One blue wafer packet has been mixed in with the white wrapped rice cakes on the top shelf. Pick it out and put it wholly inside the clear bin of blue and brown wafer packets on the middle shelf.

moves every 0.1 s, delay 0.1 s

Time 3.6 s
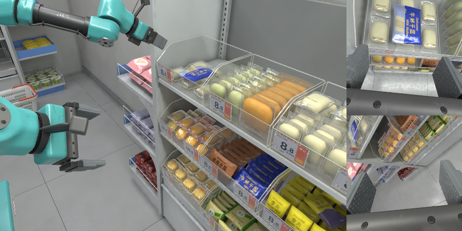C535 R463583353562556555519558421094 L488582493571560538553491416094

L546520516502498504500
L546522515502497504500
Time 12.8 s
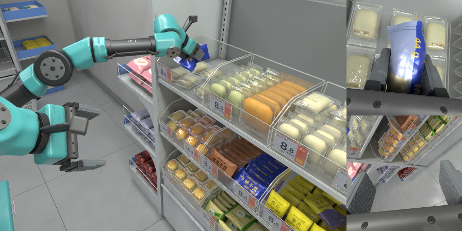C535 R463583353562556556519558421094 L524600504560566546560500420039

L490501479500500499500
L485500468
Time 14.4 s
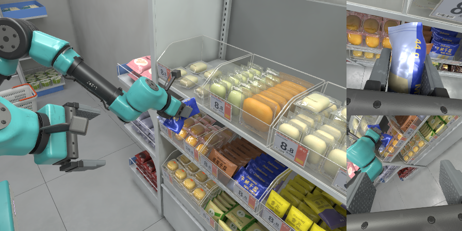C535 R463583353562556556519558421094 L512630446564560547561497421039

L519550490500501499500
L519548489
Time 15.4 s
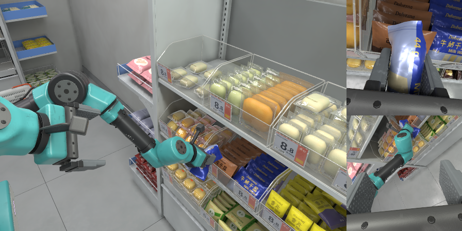C535 R463583353562556556519558421094 L537678440570555546558494418039

L533502518502503496500
L532498520503503496500
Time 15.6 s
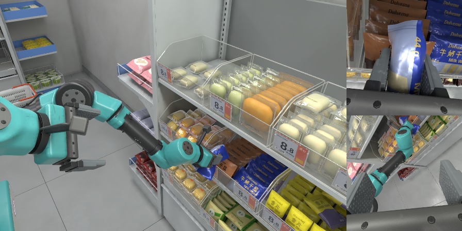C535 R463583353562556556519558421094 L544680443572552545555494417039

L532497520503504495500
L533497520502503495500
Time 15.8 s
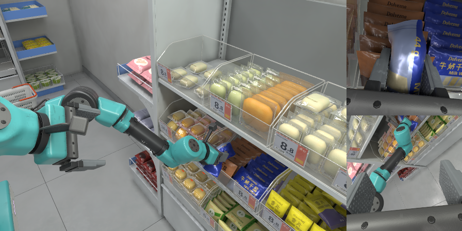C535 R463583353562556556519558421094 L551680448575550544554494416039

L532498521502503496500
L526502515502503497500
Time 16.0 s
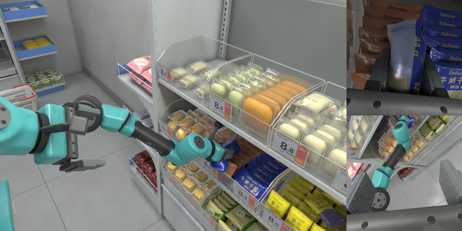C535 R463583353562556556519558421094 L558680452577546543551494414039

L517507511502502497500
L510511505
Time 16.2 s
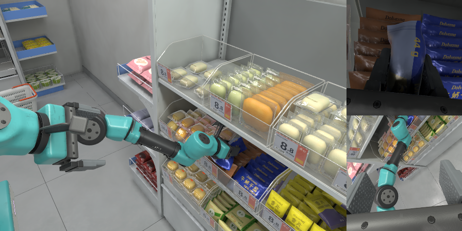C535 R463583353562556556519558421094 L563681456579544542549494413039

L505513503
L503508501
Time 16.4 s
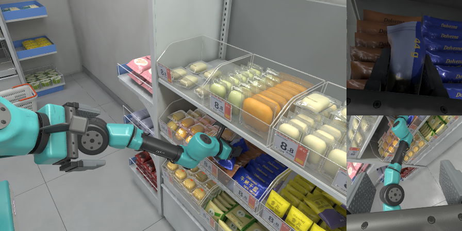C535 R463583353562556556519558421094 L566683457580543542548494413039

hold
hold
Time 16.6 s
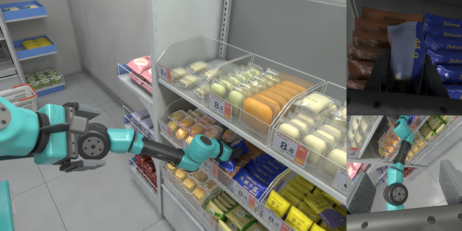C535 R463583353562556556519558421094 L566686457580543542548494413039

L500500500
L500500500500500500540
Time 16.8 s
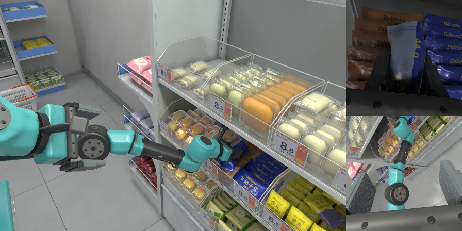C535 R463583353562556556519558421094 L566686457580543542548494413039

L500500500500500500540
L500499500500500500540
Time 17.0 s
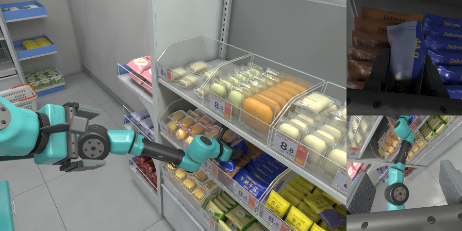C535 R463583353562556556519558421094 L566686457580543542548494413044

L500499500500500500540
L500498500500500500536
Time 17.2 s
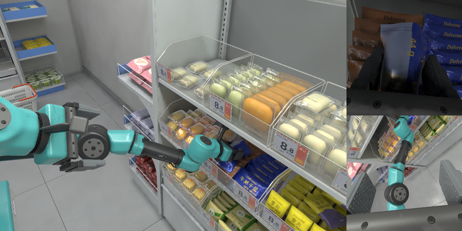C535 R463583353562556556519558421094 L566685457580543542548494413062

hold
L500498500
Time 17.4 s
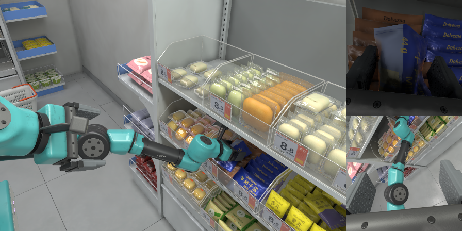C535 R463583353562556556519558421094 L566685457580543542548494413080

L497494497
L493488494
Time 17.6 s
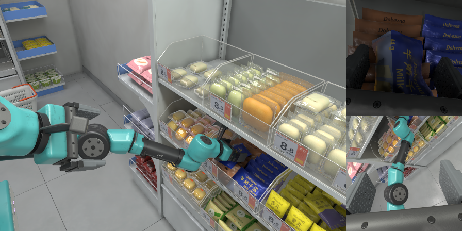C535 R463583353561556556519558421094 L566685457580543542548494413094

L485487488500500501500
L476494480499500502500
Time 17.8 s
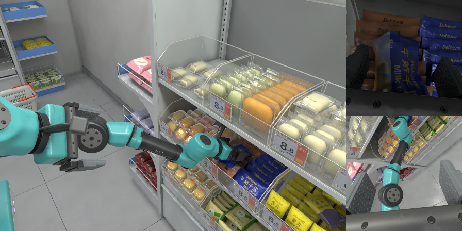C535 R463583353561556556519558421094 L564682456580543542549494413094

L470496473498500503500
L466500469498500504500
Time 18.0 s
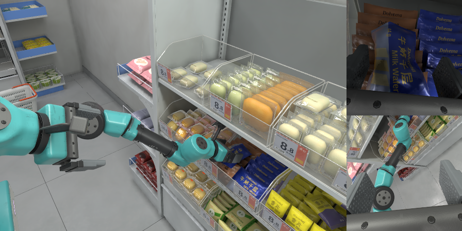C535 R463583353561556556519558421094 L558681450580544542549494413094

L465500467498500504500
L464501468498500504500
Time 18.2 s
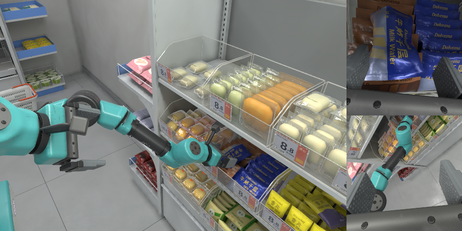C535 R463583353561556556519558421094 L551680443578547541549494413094

L465501469498500504500
L468501471498500504500
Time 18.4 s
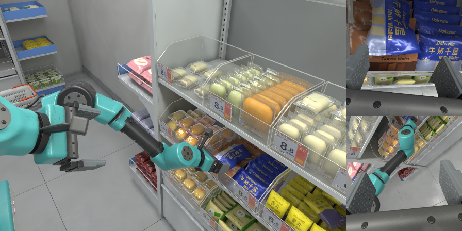C535 R463583353561556556519558421094 L544680436577549540549494413094

L475501477
L482501483499500502500
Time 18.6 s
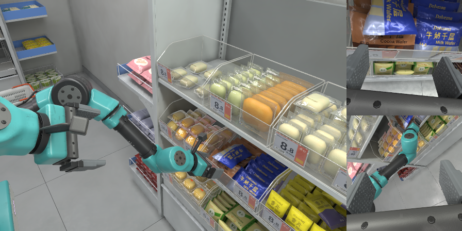C535 R463583353561556556519558421094 L537680430576551540549494413094

L490502490499500502500
L496500496
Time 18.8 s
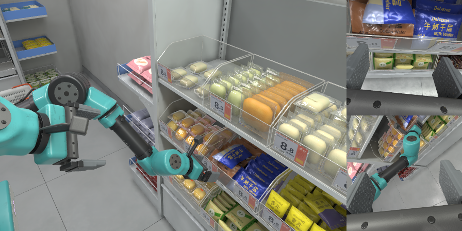C535 R463583353561556556519558421094 L534681427576552539549494413094

hold
hold
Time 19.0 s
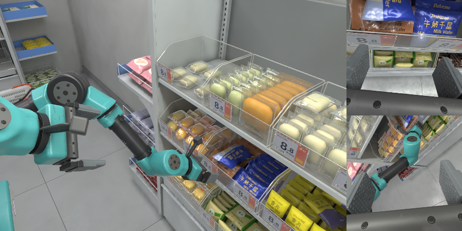C535 R463583353561556556519558421094 L533681426575553539549494413094

hold
hold
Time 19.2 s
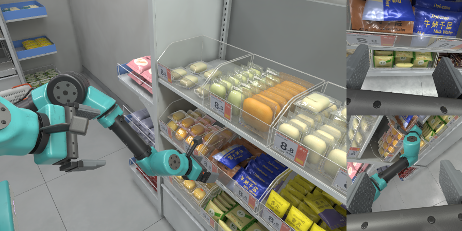C535 R463583353562556556519558421094 L533681426575553539549494413094

hold
hold
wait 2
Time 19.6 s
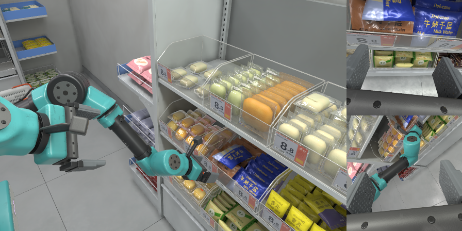C535 R463583353562556556519558421094 L533681426575553539549494413094

hold
hold
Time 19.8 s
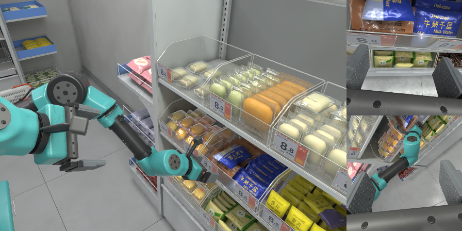C535 R463583353562556556519558421094 L533681426575553539549494413094

hold
hold
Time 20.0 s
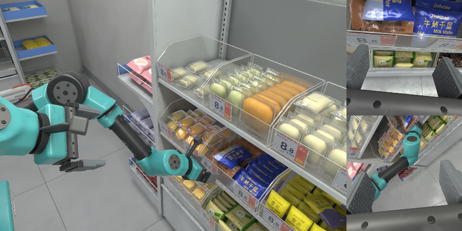C535 R463583353562556556519558421094 L533681426575553539549494413094

hold
hold
